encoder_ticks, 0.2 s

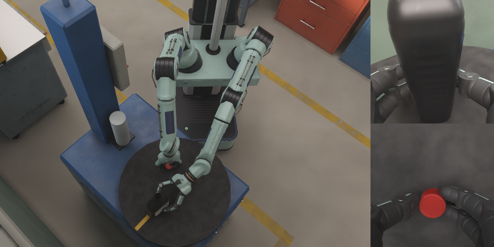R joints -3 53 -16 93 -24 39 -105, 629 -285 22, 0 0 -100, -17 98 0, 28, tips 0 -27 176, 15 21 177, -15 25 177. L joints -28 99 -18 34 98 28 -34, 839 -326 62, 53 -74 -41, -81 -58 0, 50, tips 0 36 176, 15 -37 178, -15 -36 178. Torso joints 464. Camera 1280 -322 1726, -47 7 -88, 6 100 5
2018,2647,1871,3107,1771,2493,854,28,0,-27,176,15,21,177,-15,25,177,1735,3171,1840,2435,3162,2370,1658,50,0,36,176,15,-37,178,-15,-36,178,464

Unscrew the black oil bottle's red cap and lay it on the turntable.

2018,2647,1871,3108,1771,2491,854,12,0,-8,170,15,7,172,-15,7,171,1735,3170,1840,2435,3161,2370,1659,34,0,5,166,15,-11,171,-15,-11,171,464
